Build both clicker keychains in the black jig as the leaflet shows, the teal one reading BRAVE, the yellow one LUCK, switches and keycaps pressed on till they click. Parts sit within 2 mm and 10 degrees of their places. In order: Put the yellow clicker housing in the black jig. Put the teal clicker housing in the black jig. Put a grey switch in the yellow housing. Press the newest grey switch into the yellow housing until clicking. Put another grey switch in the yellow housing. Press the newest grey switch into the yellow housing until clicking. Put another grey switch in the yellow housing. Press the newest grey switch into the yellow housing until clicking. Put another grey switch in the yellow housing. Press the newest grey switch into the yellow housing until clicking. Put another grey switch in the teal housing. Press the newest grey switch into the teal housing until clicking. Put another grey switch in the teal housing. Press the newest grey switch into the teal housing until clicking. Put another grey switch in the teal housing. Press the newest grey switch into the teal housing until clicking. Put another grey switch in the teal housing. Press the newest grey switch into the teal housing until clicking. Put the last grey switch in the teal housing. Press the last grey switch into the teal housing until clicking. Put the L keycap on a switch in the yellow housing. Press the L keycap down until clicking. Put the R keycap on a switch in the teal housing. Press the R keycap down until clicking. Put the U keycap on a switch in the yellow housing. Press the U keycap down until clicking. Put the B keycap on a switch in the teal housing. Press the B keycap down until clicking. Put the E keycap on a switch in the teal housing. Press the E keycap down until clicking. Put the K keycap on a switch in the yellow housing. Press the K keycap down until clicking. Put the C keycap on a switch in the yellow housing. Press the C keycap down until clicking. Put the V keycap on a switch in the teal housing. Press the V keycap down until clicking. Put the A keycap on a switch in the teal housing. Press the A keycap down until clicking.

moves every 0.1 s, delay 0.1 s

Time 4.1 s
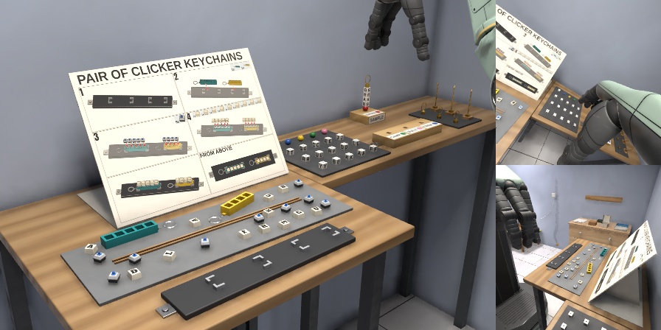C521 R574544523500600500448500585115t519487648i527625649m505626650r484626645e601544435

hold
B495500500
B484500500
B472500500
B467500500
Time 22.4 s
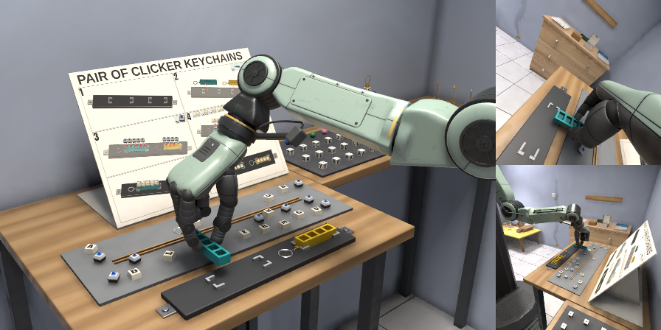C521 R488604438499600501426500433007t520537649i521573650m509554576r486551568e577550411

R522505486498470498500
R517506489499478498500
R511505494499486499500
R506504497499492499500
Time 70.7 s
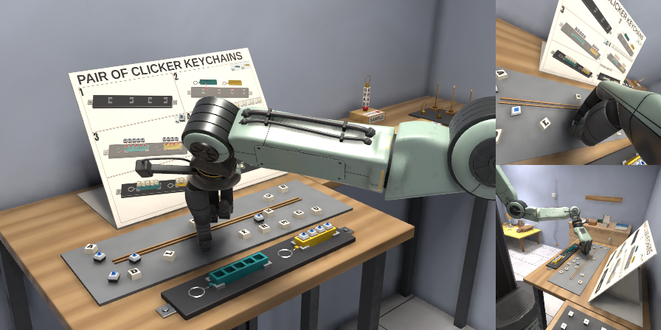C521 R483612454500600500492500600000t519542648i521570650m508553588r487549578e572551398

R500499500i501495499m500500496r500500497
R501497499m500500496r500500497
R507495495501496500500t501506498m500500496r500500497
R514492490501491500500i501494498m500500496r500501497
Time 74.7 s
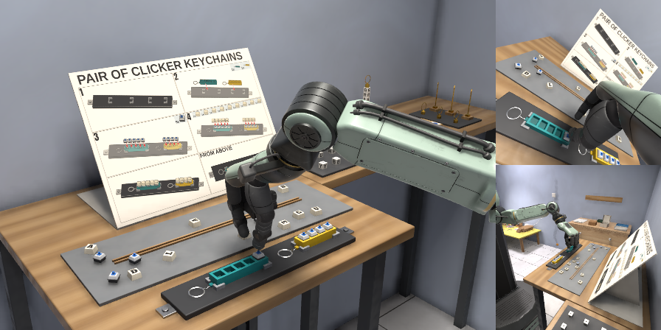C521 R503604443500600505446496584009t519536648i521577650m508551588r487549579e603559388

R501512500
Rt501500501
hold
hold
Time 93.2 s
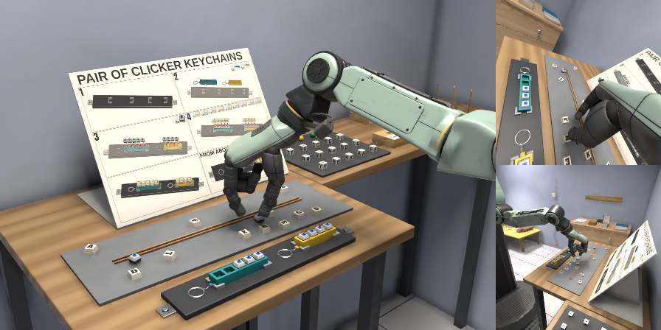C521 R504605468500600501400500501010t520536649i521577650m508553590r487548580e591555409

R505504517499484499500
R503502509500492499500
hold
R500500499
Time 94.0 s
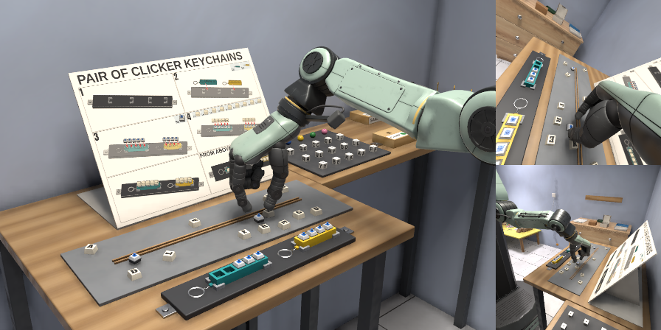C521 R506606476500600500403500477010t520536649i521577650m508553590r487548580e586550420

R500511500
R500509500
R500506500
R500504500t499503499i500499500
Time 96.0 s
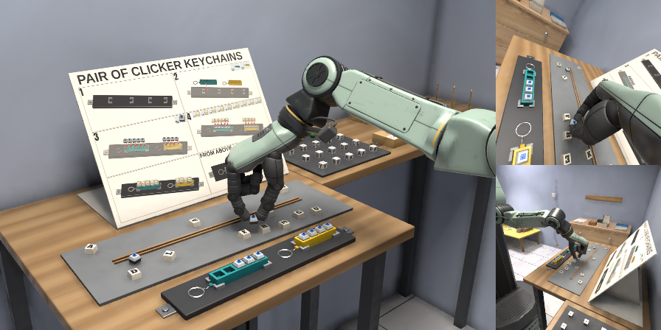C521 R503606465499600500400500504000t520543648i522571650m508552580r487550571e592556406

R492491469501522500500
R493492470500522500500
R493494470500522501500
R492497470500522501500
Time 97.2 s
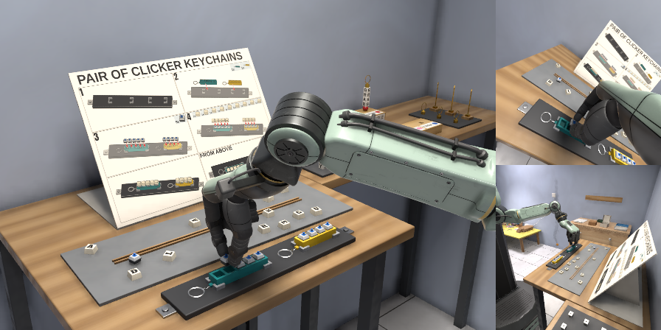C521 R494605429498600503444496583000t520543648i522571650m508553578r487551569e600559387

hold
R500500500500500500500
hold
hold
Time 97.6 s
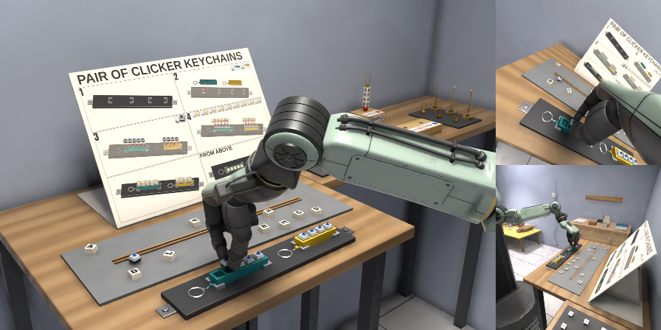C521 R494605429498600503444497583000t520543648i522571650m508553578r487551569e600559387

R501500500
R503501501500502501500
R503502501
R502503500500501501500
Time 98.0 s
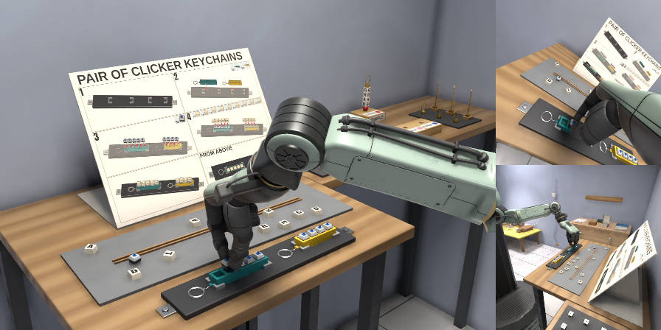C521 R495606429498600503446496584000t520543648i522571650m508553578r487551569e600559387

R501504500500501500500
R500505500500501500500
R500503500
R500502500
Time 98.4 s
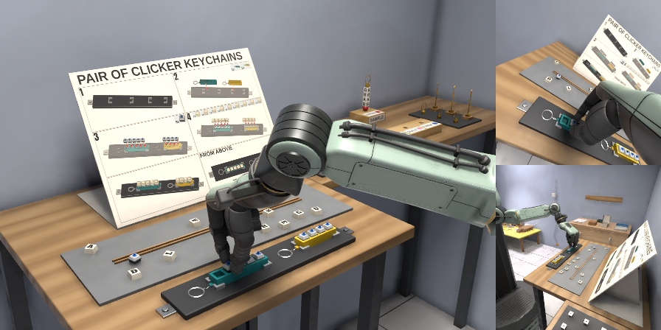C521 R495608429497600503447496585000t520543648i522571650m508553578r487551569e601559387

Rt500502500i500498500
Rt500499500i500501500
hold
Rt500499500
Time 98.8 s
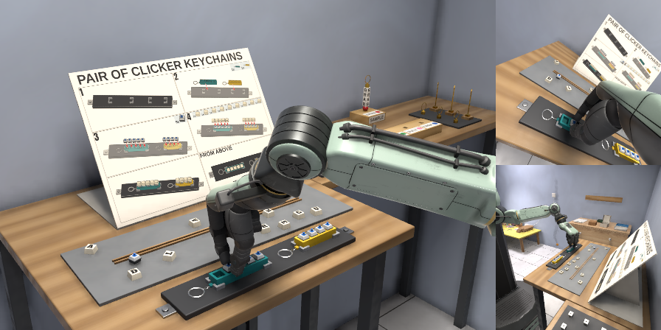C521 R495608429497600503447496585001t519542648i522572650m508553578r487551569e601559387

Rt500499500i500501500
Rt500498500i499502500
Rt500497500i499503500
Rt500496500m500500501r500500501
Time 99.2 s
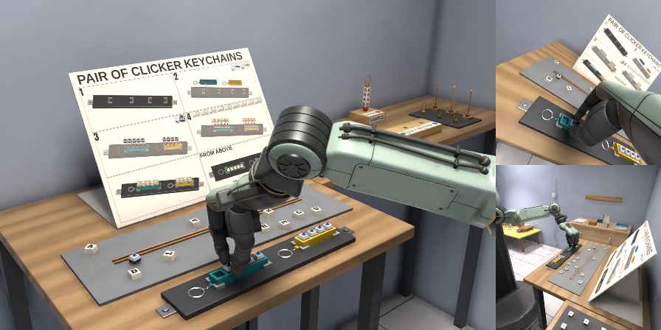C521 R495608429497600503447496585003t519541648i521573650m508553578r487551569e601559387

Ri500502500m500498504r500499505
Rt500497500m500498505r500498507
R500496501i500501500m500498505r500498507
R499490501m500499504r500499505
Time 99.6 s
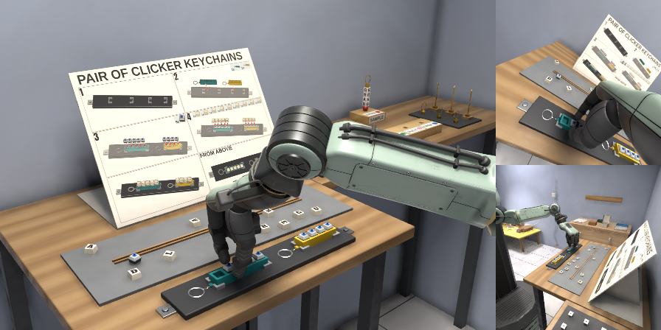C521 R495608429497600503447496585008t519537648i521576650m508551582r487549575e601559387

R496488505m500500503r500500503
R494490509m500500503r500500502
R493494510m500500503
R493498509m500501502r500500501
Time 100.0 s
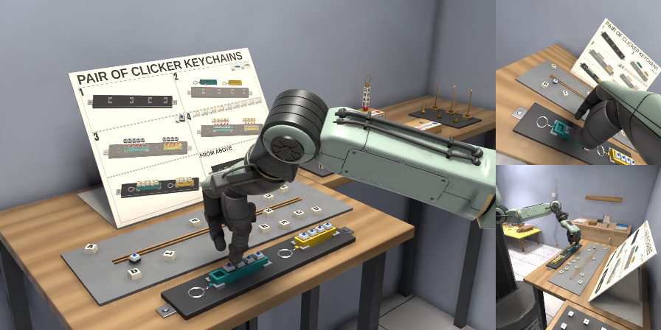C521 R494603432497600503447496585008t519536648i521576650m508551587r487548579e599559388

R495502506m500501502
R499505502
R501508500m499501502
R501511499
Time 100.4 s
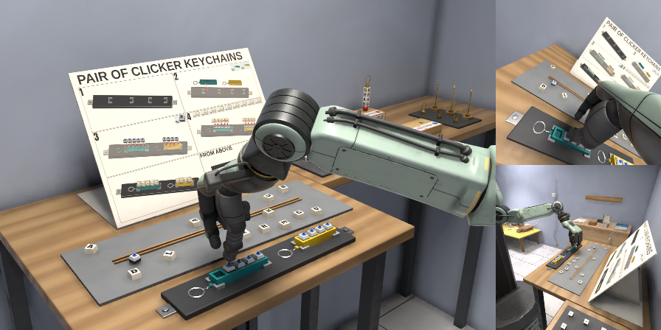C521 R492604434497600503447496585008t519536648i521576650m508552589r487548580e596558389

R501512499
R500511500i500501500
R500511501t501498501
Rt502498502
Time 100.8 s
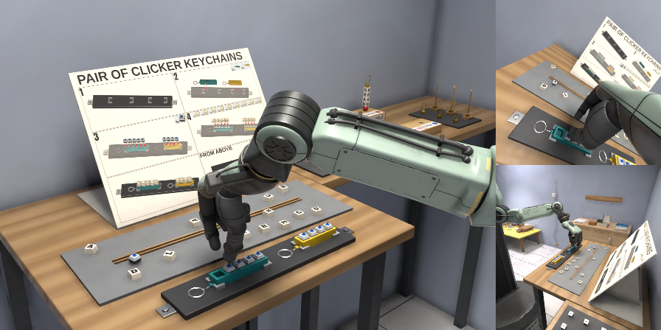C521 R492605434497600502447496585008t518537648i521576650m508552590r487548580e596558389

Rt502498502
R501505500
R501498500t502497501
R496495501501495500500t502496501
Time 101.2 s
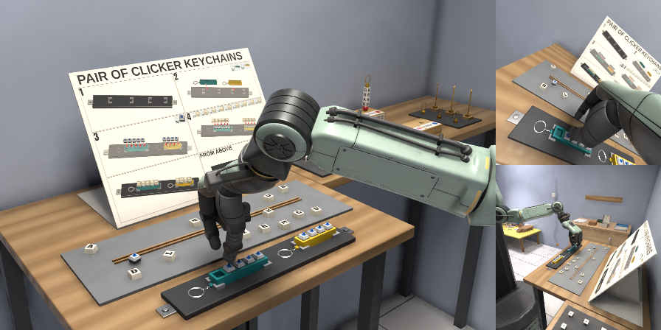C521 R492604434497600502447497585008t519537649i521577650m508552590r487548580e596558389

R491496502501489500500t501498500
R486498503500482500500t499501499
R480499505500475500500
R476499506500472500500
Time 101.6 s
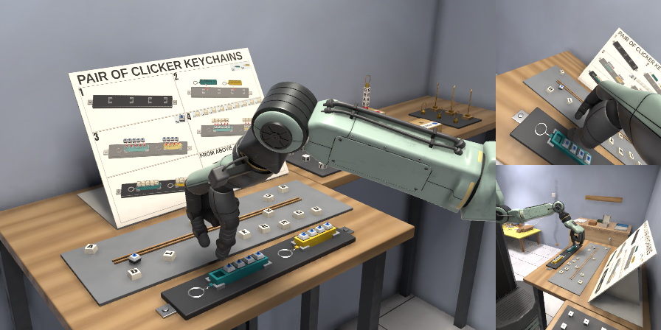C521 R486603435498600502426497567010t520535649i521577650m508552590r487548580e593558391

R476500506500471500500
R476499505499471500500
R477499505499471500500
R476499506500471501500
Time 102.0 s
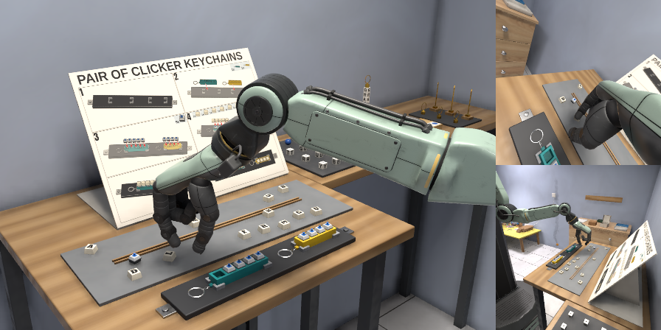C521 R475603437499600500404499529010t519536648i521577650m508552590r487548580e584555398

R475499506500470500500
R475499506499470500500
R476500505499471500500
R479502504500475500500
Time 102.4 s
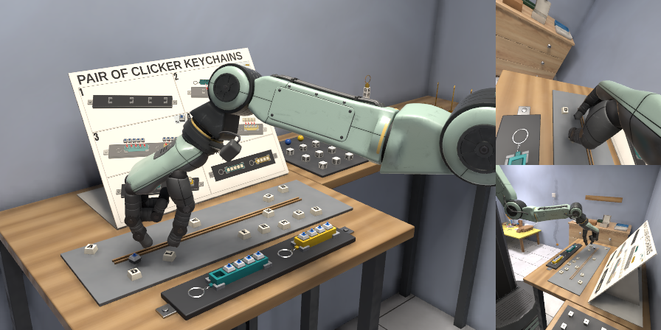C521 R466604439499600500401499490010t519536648i521577650m508552590r487548580e573550405

R481503504500477500500
R483504504500479500500
R485504504500482500500
R488504502500485500500
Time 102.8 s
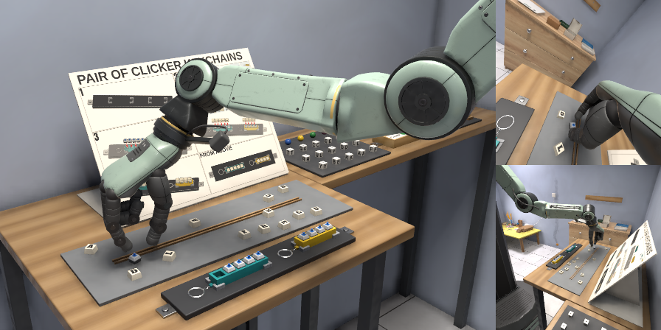C521 R457606441500600500411500454010t519536648i521577650m508552590r487548580e555536417

R494502501500492500500
hold
hold
hold
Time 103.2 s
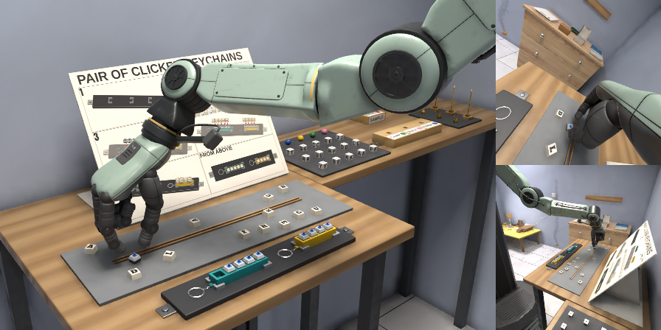C521 R455606441500600500415500448010t519536648i521577650m508552590r487548580e551532420

R500505500
R499510500
R499511500
R500509500
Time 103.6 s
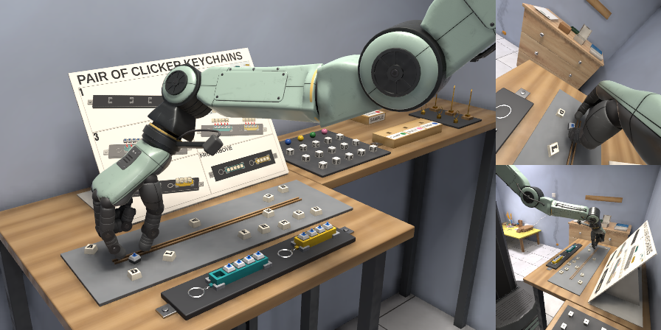C521 R455610441500600500415500448010t519536648i521577650m508552590r487548580e551531420

R501506500
R500503500t500501500
Rt500504500i500497500
hold
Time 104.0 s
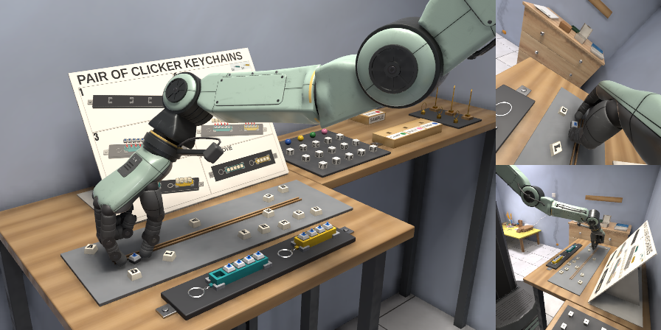C521 R455612441500600500415500448009t519536648i521577650m508552590r487548580e550531420

Rt500504500i500497500
Rt500504500i500497500
Ri500497500
Rt500504500i500496500
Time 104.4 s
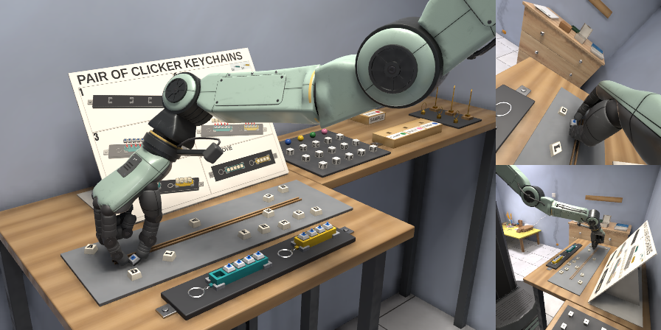C521 R455612441500600500415500448003t520541649i521573650m508552590r487548580e550531420

Rt500501499i500499499m500500499
Rt501505498i501495498m500500497r500500497
Rm500499496r500500496
Rm500500496
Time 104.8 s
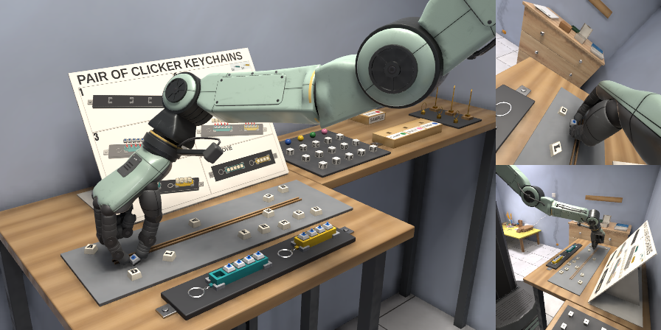C521 R455612441500600500415500448001t520542648i522572649m508553588r487548578e550531420

R500499500t500505499m500500496r500500496
R501497500m501500496
R505496498500506500500m500500496r500500497
R510495496499512500500t500503500i500498500m500500496r500501497
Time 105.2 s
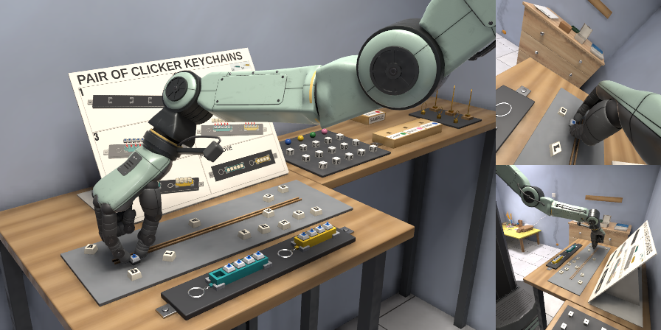C521 R455611441500600500414500449000t520543648i522571649m508552583r487548573e551531420

R514495494499516501500t500502500
R515494494500518501500t500503499i500497499m500501498r500502499
R516494493500519500500t501505499i501495499r500501499
R515494493500519500500
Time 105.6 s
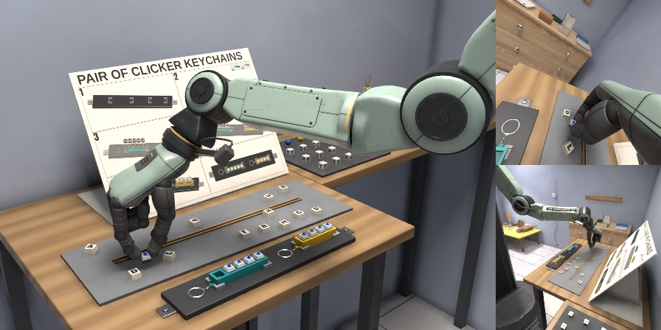C521 R461608439499600500404499472000t520543648i522571649m508553580r487550571e563543412

R518496491500523500500m500500499
R522496490500526500500i500495499r500501499
R523496490500528501500t500506498m500500499
R523497489501528501500i500494498
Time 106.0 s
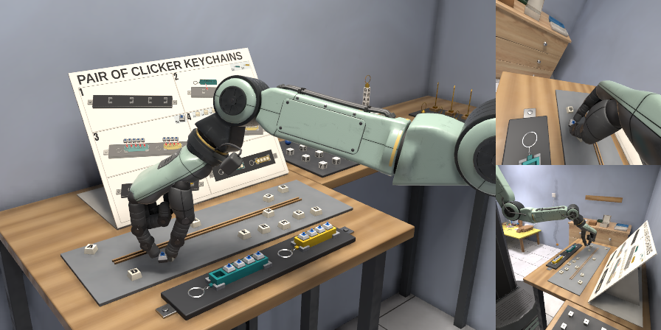C521 R470606435498600500400498508000t520544649i522570650m508553578r487551570e577552402

R522500490501528500500
R522501490501528500500
R522501490500527500500
R522500490500527500500
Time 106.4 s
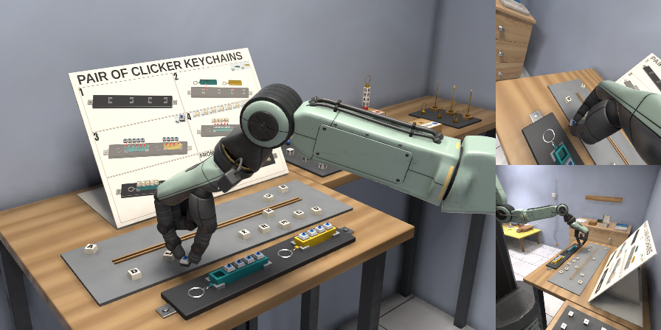C521 R480605431497600501413497549000t519544648i521570650m508553578r487551569e590557393

R523500490501528499500
R520501491501526499500
R515501493501520499500
R510501495501513499500
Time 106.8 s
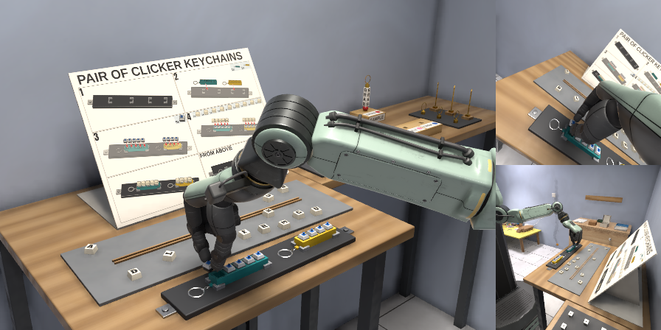C521 R489605427497600503438496579000t519544648i521570650m508553578r487551569e596559388

hold
hold
hold
R500503500
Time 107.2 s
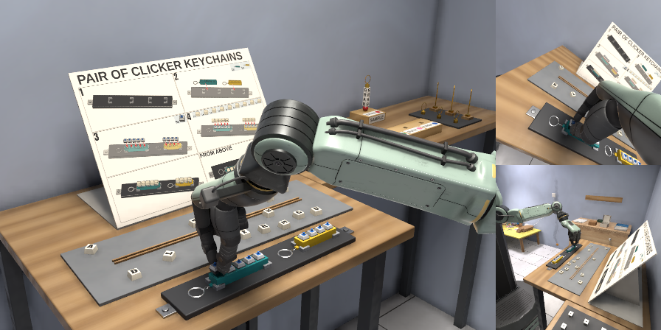C521 R491605426498600504445496583000t519544648i521570650m508553578r487551569e597559387

R500505500
R500505500499500500500
R500504500
R500503500
